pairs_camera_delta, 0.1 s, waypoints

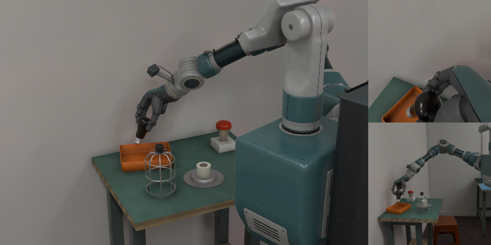R -112 2 1773, -37 91 20, -44 -37 82, 40, tips 15 19 124, 24 74 125, 7 74 125, -10 43 56, -22 42 51. Camera 862, -1 -91 -41

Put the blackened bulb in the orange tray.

position x=-7 y=+4 z=+6 rotation rx=-0.3 ry=+8.3 rz=+6.0 grip=-14 thumb thumb_x=+3 thumb_y=+15 thumb_z=-2 index index_x=-2 index_y=-7 index_z=-1 middle middle_x=+0 middle_y=-7 middle_z=-2 ring ring_x=+0 ring_y=-1 ring_z=+0 little little_x=+1 little_y=-1 little_z=+1
